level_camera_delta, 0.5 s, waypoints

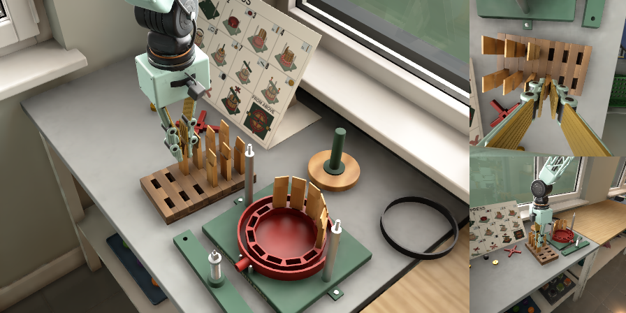R -123 806 834, 0 100 0, -84 0 -54, 10. Base. Camera 906, -1 71 71, 100 1 0

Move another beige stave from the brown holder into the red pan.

R503459493499497500490 B500500500
